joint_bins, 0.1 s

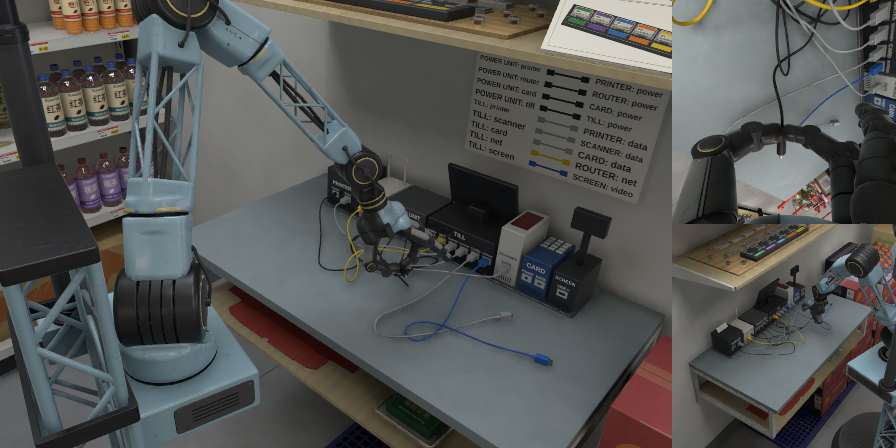R joints -64 25 -60 131 24 18 6, 606 47 110, 35 -19 -92, 88 -27 39, 0, tips 0 -13 158, 30 100 174, 0 7 161, -30 100 174. Torso joints 456. Base. Camera -126 -818 851, 47 73 -49, 85 -53 2

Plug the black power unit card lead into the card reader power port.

140 124 138 127 134 125 106 0 128 128 128 128 128 128 128 128 128 128 128 128 128 128 128 128
